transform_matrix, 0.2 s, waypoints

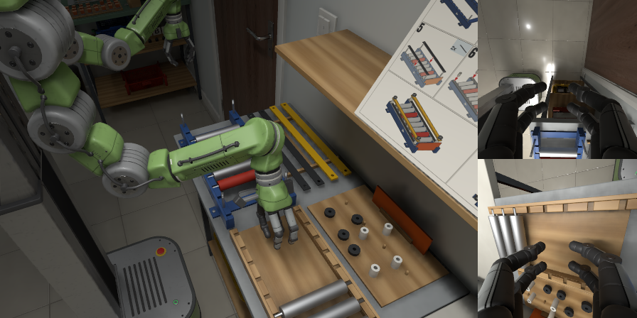R 437 -412 90, -1 -38 -92, 1 92 -38, 36, tips 18 -26 146, 18 26 146, -18 26 146, -18 -26 146. L 442 421 170, 0 0 -100, 100 0 0, 33, tips 18 25 147, 18 -25 147, -18 -25 147, -18 25 147. Base. Camera 190 -835 799, 25 69 -68, 92 -39 -5
right matrix: -1.000 0.006 -0.008 0.437 0.008 0.924 -0.383 -0.412 0.005 -0.383 -0.924 0.090; gripper: 0.036; thumb: 0.018 -0.026 0.146; index: 0.018 0.026 0.146; middle: -0.018 0.026 0.146; ring: -0.018 -0.026 0.146
left matrix: 0.000 1.000 0.000 0.442 1.000 0.000 0.000 0.421 0.000 0.000 -1.000 0.170; gripper: 0.033; thumb: 0.018 0.025 0.147; index: 0.018 -0.025 0.147; middle: -0.018 -0.025 0.147; ring: -0.018 0.025 0.147
base: 0.000 0.000 0.000

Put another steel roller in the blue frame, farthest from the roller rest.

right matrix: -1.000 0.007 -0.006 0.437 0.009 0.921 -0.390 -0.465 0.003 -0.390 -0.921 0.087; middle: -0.018 0.025 0.146; ring: -0.018 -0.025 0.146
left index: 0.018 -0.024 0.147; middle: -0.018 -0.024 0.147; ring: -0.018 0.024 0.147
